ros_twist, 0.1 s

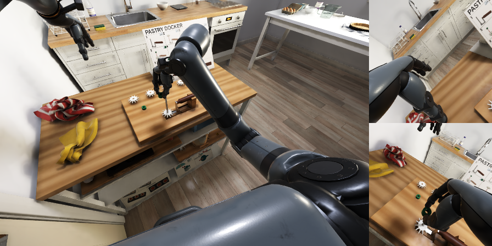R 536 -65 189, -10 21 -97, 94 34 -2, 7, tips 16 29 123, 25 61 125, 6 44 64, -13 41 57. L 770 174 280, 0 0 -100, -100 0 0, 96, tips 17 13 122, 29 -106 123, 6 -107 125, -18 -107 121. Camera 122 -23 523, 58 -19 -79, -31 -95 0

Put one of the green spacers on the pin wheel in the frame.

right_twist: {linear: {x: 0.053, y: -0.029, z: 0.010}, angular: {x: -0.02, y: 0.01, z: 0.71}}
right_gripper: {position: 0.000}
right_thumb: {thumb_x: 0.000, thumb_y: 0.000, thumb_z: 0.000}
right_index: {index_x: 0.000, index_y: 0.000, index_z: 0.000}
right_middle: {middle_x: 0.000, middle_y: 0.000, middle_z: 0.000}
right_ring: {ring_x: 0.000, ring_y: 0.000, ring_z: 0.000}
left_twist: {linear: {x: 0.000, y: 0.000, z: 0.000}, angular: {x: 0.00, y: 0.00, z: 0.00}}
left_gripper: {position: 0.096}
left_thumb: {thumb_x: 0.000, thumb_y: 0.000, thumb_z: 0.000}
left_index: {index_x: 0.000, index_y: 0.000, index_z: 0.000}
left_middle: {middle_x: 0.000, middle_y: 0.000, middle_z: 0.000}
left_ring: {ring_x: 0.000, ring_y: 0.000, ring_z: 0.000}
